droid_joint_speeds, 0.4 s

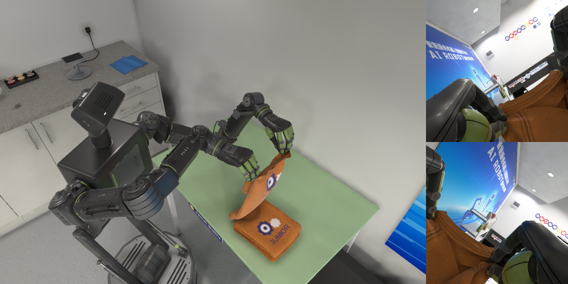R joints 115 -5 -94 86 40 -94 99, 555 120 1236, 63 -3 -78, 77 -14 62, 0, tips 16 38 124, 21 50 126, 4 48 124, -13 47 122, -27 49 109. L joints 59 24 6 92 59 -85 -15, 606 256 1236, 48 -40 -78, -68 40 -62, 0, tips 16 -40 124, 21 -52 126, 3 -51 124, -13 -47 122, -28 -49 109. Torso joints 445. Base. Camera 732 -515 1986, -34 65 -68, 91 42 -4

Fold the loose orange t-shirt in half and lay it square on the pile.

[-0.21, 0.07, 0.09, -0.14, -0.06, 0.13, -0.13, 1.00, 0.000, 0.000, 0.000, 0.000, 0.000, 0.000, 0.000, 0.000, 0.000, 0.000, 0.000, 0.000, 0.000, 0.000, 0.000, 0.07, -0.05, -0.14, -0.27, -0.08, 0.05, -0.06, 1.00, 0.000, 0.000, 0.000, 0.000, 0.000, 0.000, 0.000, 0.000, 0.000, 0.000, 0.000, 0.000, 0.000, 0.000, 0.000, 0.002, 0.000, 0.000, 0.000]
